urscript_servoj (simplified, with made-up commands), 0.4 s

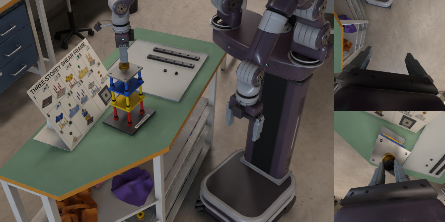R joints 23 45 -14 103 0 47 -163, 472 -360 1100, 0 0 -100, -64 -77 0, 28. L joints 4 30 11 102 0 38 -4, 462 214 1075, 0 0 -100, 0 100 0, 94. Torso joints 832. Base. Camera 1354 778 2031, -53 -55 -65, -70 71 -2
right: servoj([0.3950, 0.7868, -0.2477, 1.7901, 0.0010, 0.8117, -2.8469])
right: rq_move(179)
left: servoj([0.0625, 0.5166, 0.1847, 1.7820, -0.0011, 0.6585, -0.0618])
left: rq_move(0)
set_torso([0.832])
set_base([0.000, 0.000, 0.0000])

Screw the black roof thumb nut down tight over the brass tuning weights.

right: servoj([0.3946, 0.7966, -0.2366, 1.7963, 0.0015, 0.7842, -2.8465])
right: rq_move(255)
set_base([0.000, 0.000, -0.0003])
